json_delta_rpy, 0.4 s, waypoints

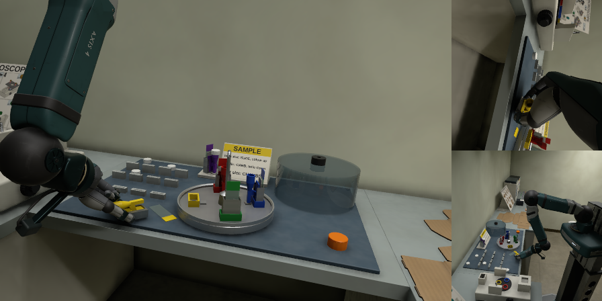R 401 -155 26, 28 -67 -69, 92 38 0, 19, tips 15 21 124, 15 68 126, 6 44 69. Base. Camera -186 -270 313, 96 -12 -26, -10 -99 7

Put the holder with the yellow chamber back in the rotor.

{"arm": {"position": {"x": 22.2, "y": 11.3, "z": 11.4}, "rotation": {"roll": 1.5, "pitch": 0.9, "yaw": 1.8}, "grip": 0.05, "thumb": {"thumb_x": 0.0, "thumb_y": 4.3, "thumb_z": -0.7}, "index": {"index_x": 0.6, "index_y": -4.1, "index_z": -0.7}, "middle": {"middle_x": -0.1, "middle_y": 0.0, "middle_z": -0.1}}}
